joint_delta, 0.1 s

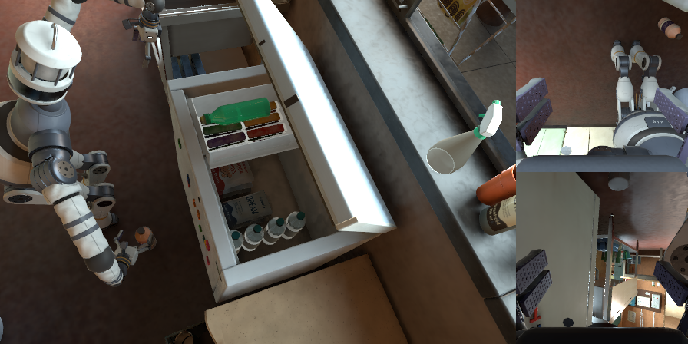R joints 63 64 51 71 48 -64 -10, 205 -317 402, 43 77 -47, -88 46 -6, 120. L joints 170 31 53 78 -39 -108 36, 408 220 904, -33 0 -94, 0 -100 0, 120. Torso joints 289. Camera 375 -774 1940, 27 35 -90, 93 -32 15

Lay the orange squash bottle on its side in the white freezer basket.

R423451515449592521488500 L500499500500500500500500
